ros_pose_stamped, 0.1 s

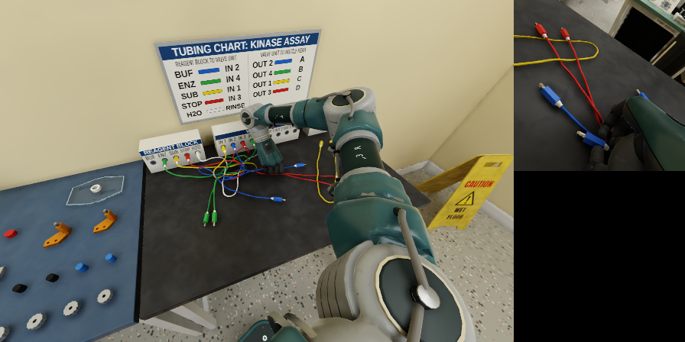R 458 -443 -1, 2 -17 -98, -96 26 -7, 3, tips 18 33 106, 19 58 108, 6 43 71, -10 40 63, -21 39 57. Base. Head -41 46. Camera 115 -57 527, 53 -45 -72, -65 -76 0
pose: {position: {x: 0.4577, y: -0.4433, z: -0.0011}, orientation: {x: 0.602, y: -0.793, z: 0.075, w: 0.045}}
gripper: {position: 0.0027}
thumb: {thumb_x: 0.0181, thumb_y: 0.0332, thumb_z: 0.1061}
index: {index_x: 0.0187, index_y: 0.0585, index_z: 0.1080}
middle: {middle_x: 0.0065, middle_y: 0.0434, middle_z: 0.0710}
ring: {ring_x: -0.0100, ring_y: 0.0405, ring_z: 0.0633}
little: {little_x: -0.0215, little_y: 0.0393, little_z: 0.0573}
base: {forward: 0.0000, left: 0.0000, turn_left: 0.000}
head: {pan: -0.707, tilt: 0.804}

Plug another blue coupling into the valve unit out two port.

pose: {position: {x: 0.4575, y: -0.4433, z: 0.0018}, orientation: {x: 0.602, y: -0.793, z: 0.075, w: 0.045}}
gripper: {position: 0.0000}
thumb: {thumb_x: 0.0179, thumb_y: 0.0367, thumb_z: 0.1042}
index: {index_x: 0.0192, index_y: 0.0550, index_z: 0.1061}
middle: {middle_x: 0.0064, middle_y: 0.0433, middle_z: 0.0713}
ring: {ring_x: -0.0101, ring_y: 0.0405, ring_z: 0.0632}
little: {little_x: -0.0212, little_y: 0.0393, little_z: 0.0572}
base: {forward: -0.0001, left: 0.0001, turn_left: 0.000}
